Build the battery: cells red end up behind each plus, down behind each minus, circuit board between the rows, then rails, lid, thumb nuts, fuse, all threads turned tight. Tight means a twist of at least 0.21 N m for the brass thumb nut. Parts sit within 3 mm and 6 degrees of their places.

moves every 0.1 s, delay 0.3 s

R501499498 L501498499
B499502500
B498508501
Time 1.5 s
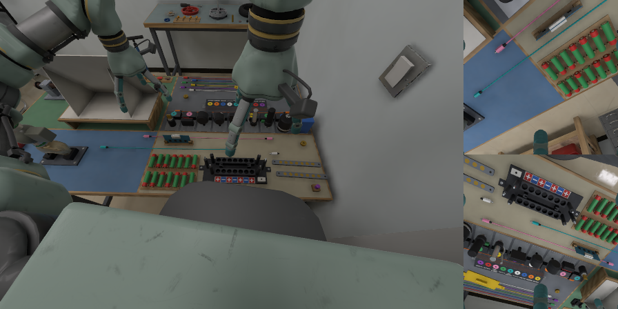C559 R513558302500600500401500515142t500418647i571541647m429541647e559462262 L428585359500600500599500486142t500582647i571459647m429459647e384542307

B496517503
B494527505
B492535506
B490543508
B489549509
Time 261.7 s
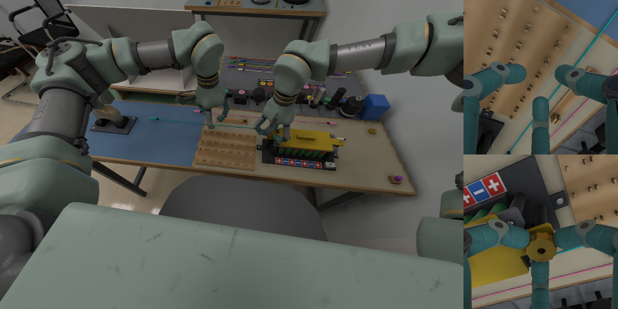C559 R536605333500600500448500585025t500480632i518511633m482509632e597524305 L485602347500600500421500562033t500524646i521488646m478487647e417547329

R501498498500530500500m506498497
R500498498500553500500e503511501
R500498498500567500500t500505498i492495496m507496497
R500498498500570500500t500505497i491494495m507495496
R500498498500570500500t500506497i490494494m508495495
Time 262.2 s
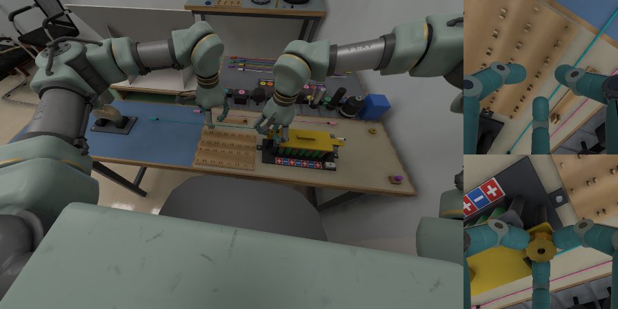C559 R536605333500600500477500597023t500480632i518510632m484510632e598525305 L485602347500600500421500562033t500524646i521488646m478487647e417546329

R500499498500571500500
R500498498501571500500
R500499499501571500500
R500498499500570500500
R500498499500570500500
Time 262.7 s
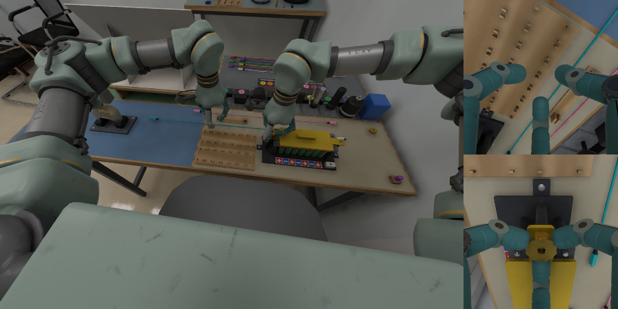C559 R536604332500600500577500564022t500481632i518509632m484510632e599530305 L485602347500600500421500562033t500524646i521488646m478487647e417546329

R500499499500571500500e501517502
R500498499500571500500
R501498499500571500500
R501499499500571500500
R501498499500571499500
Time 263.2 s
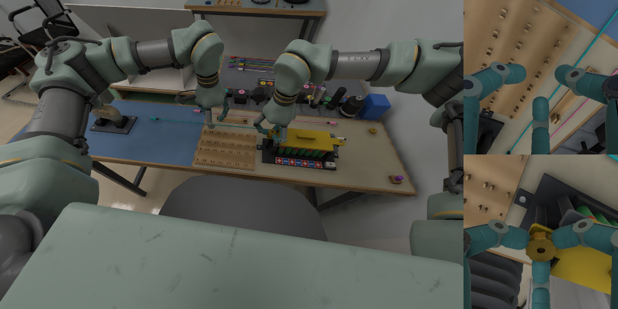C559 R536605332500600500595500469022t500480632i518509632m484509632e600535306 L485602347500600500421500562033t500524646i521488646m478487647e417546329

R501498499500571500500e500519501
R501498499500571500500
R501499499500571500500
R501499499500570500500
R501498499500570500500
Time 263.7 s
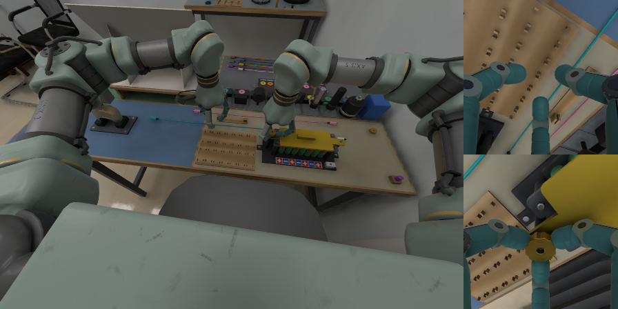C559 R536604332500600500502500400022t500480632i517509632m484509632e601544306 L485601347500600500421500562033t500524646i521488646m478487647e417546329

R501498498500570500500e496521501
R501498498500571500500
R501499498500571500500
R501499498500571500500
R501498498500571500500
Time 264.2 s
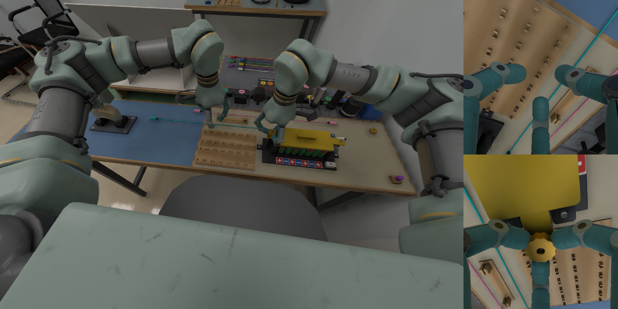C559 R536604333500600500411500454022t500480632i517510632m484509632e601553306 L485601347500600500421500562033t500524646i521488646m478487647e417546328

R501498498500556500500t500504498i494495497m506496497
R500497498500511500500t500501499i498499499m501499499
R500497498500465500500t500499500i501500500m499500500
R500497498500437500500t500497500i502501500m498501500e503482501
R500497498500430500500t500496500i503501500m498502500
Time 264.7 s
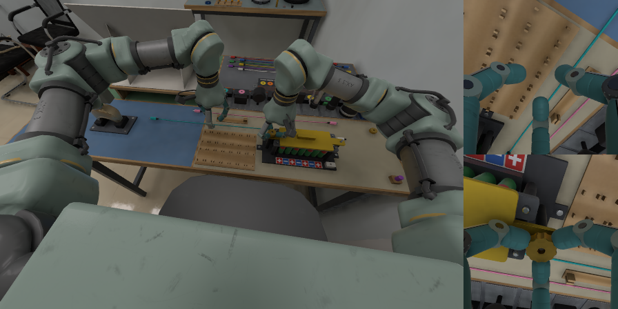C559 R536604333500600500408500540023t500480632i517510633m483510632e599560306 L485602347500600500421500562033t500524646i521488646m478487647e417546328

R500498498500429500500i502501499
R500499499500429500500m499502499
R500499499500429500500
R500499499500429500500i501500500
R500498499500430500500m499500500
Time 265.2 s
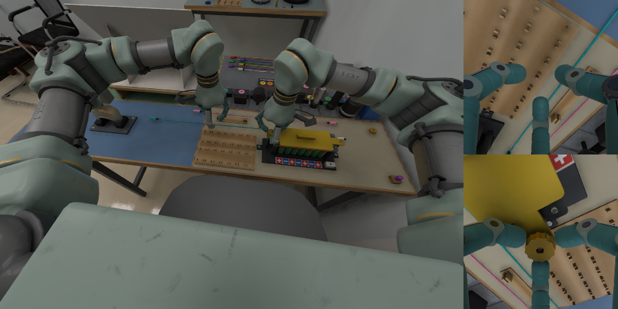C559 R536604332500600500420500440030t500476632i520512632m480511632e601551306 L485602347500600500421500562033t500524646i521488646m478487647e417546329

R501498499500430500500e499484500
R501498499500430500500
R500499499500429500500
R500498499500429500500
R500499499500429500500
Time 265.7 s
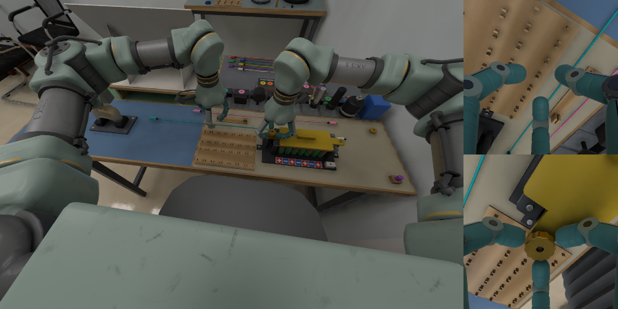C559 R536603333500600500519500402032t500476632i521512632m479512632e601542306 L485601347500600500421500562033t500524646i521488646m478487647e417546329

R500499498500430500500
R500499499500430501500
R500499499500429500500
R500499499500429500500
R500498499500429500500
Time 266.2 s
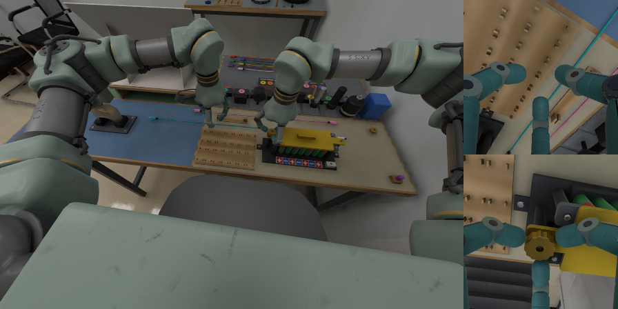C559 R536603332500600500593500464032t500476632i521512632m479512632e600535306 L485601347500600500421500562033t500524646i521488646m478487647e417546329

R500498499500430500500
R500498499500430500500
R500499498500429500500
R500500499500429500500
R500500499500429500500t500505500i496498500m504498500
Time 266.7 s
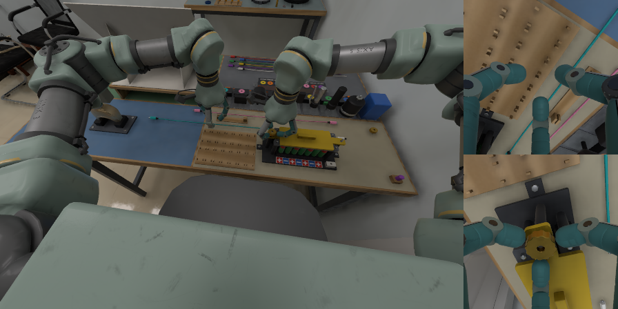C559 R536603333500600500565500576032t500476632i521512632m479512632e599528305 L485601347500600500421500562033t500524646i521488646m478487647e417546329

R500500499500430500500
R500500499500437500500
R500500499500459500500t500503500i500500501m504498500
Rt500500499i497498498m502499499
Rt500502498i494496496m506497497
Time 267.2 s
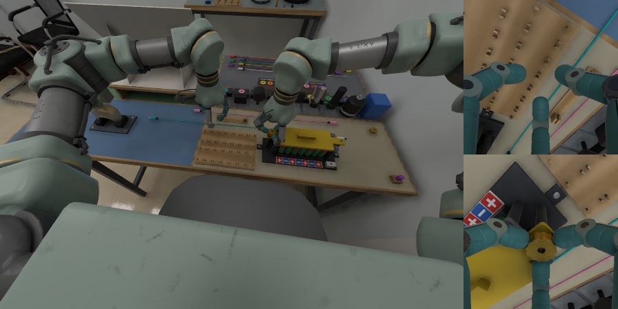C559 R536604333500600500462500592025t500480632i518511633m482510632e597523305 L485601347500600500421500562033t500524646i521488646m478487647e417546329

Rt500503497i493495495m507497495
Ri494496496m507497496
R501498498500507500500
R501498498500530500500m506498497
R501498498500552500500
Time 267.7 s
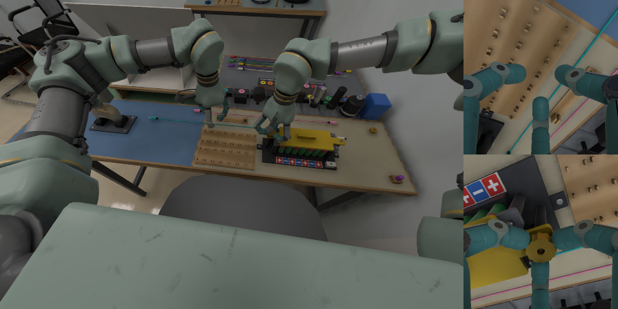C559 R536604333500600500448500585023t500480631i517510632m483509631e597523305 L485601347500600500421500562033t500524646i521488646m478487647e417546329

R501498498500567500500t500503498i493497496m506496496
R501498499500570500500t500504498i491496496m507495496e505515502
R501499499500571500500t500505498i490496495m508495495
R500498499500571500500
R500499499500571500500t500505497
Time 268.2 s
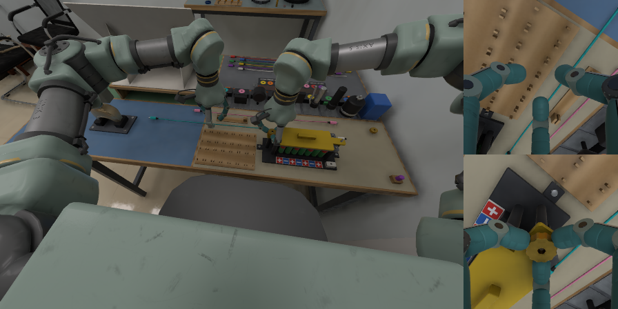C559 R536604332500600500509500600023t500481631i518509632m483510631e598525305 L485601347500600500421500562033t500524646i521488646m478487647e417546329

R501499499500571500500
R501498499500571500500
R501498499500571500500
R501499499500570500500
R501499499501570500500
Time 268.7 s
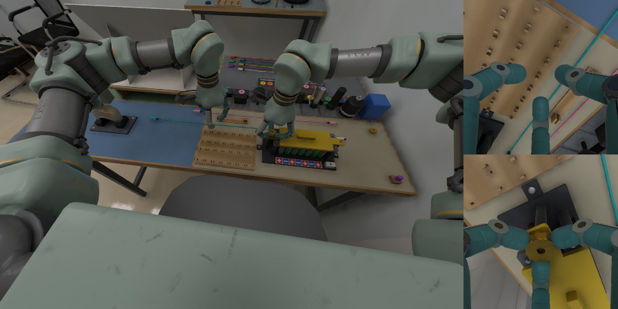C559 R536605333500600500597500524023t500480632i518509632m484509631e600533306 L485602347500600500421500562033t500524646i521488646m478487647e417546329

R501498499500571499500
R501498499500571499500
R501499499500571500500
R501499499501571500500e500520501
R501498499500571500500
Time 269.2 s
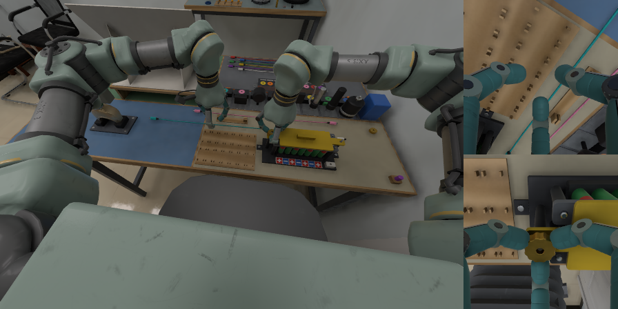C559 R536605333500600500564500423023t500480632i517508632m483509631e601539306 L485602347500600500421500562033t500524646i521488646m478487647e417546329

R501498499500571500500
R501498499500570500500
R501499499500570500500
R501499498500571500500
R501498498500571500500e497523500
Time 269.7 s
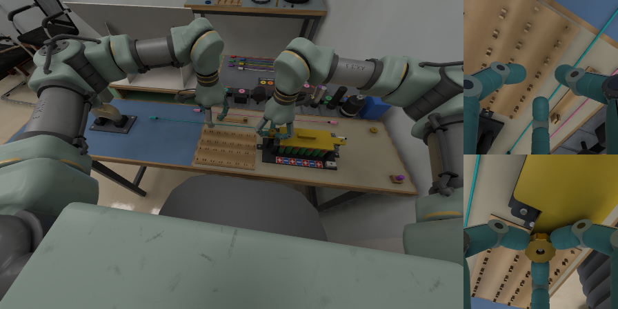C559 R536604333500600500469500405023t500480631i517509632m483509632e601545306 L485601347500600500421500562033t500524646i521488646m478487647e417546329

R501498498500571500500t500505498i491497495m509494495
R501498499500571500500
R501499499500571500500
R500498499500556500500t500503498i494497496m506496496
R500498499500511500500t500500499i498499499m501499499
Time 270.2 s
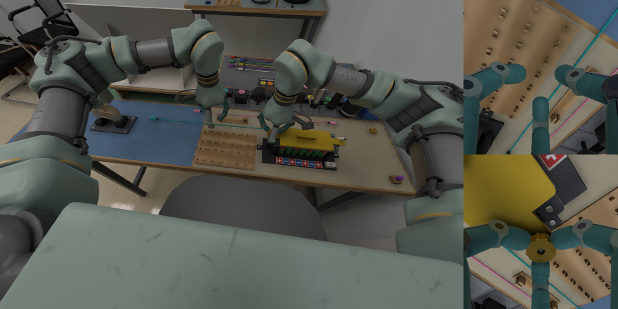C559 R536605332500600500400500498022t500481631i517510632m483510632e600557306 L485601347500600500421500562033t500524646i521488646m478487647e417546329

R500497499500465500500t500499500i501500500m499501500
R501497499500437500500t500498500i502501500m498501500
R501497498500430500500t500497500i503501500m497502500
R500498498500429500500
R500499498500429500500t500498500
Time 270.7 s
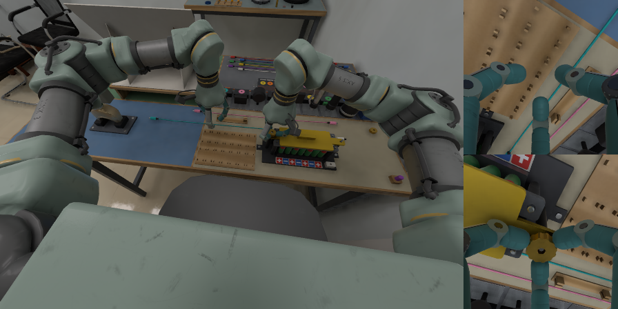C559 R536604333500600500400500503026t500480632i518511633m481510632e600557306 L485601347500600500421500562033t500524646i521488646m478487647e417546329

R500499499500429500500m500501500e501485500
R500499499500430501500t500499500
R500498499500430501500t500499501
R500499499500430500500t500499501i501501500
R500498499500429500500
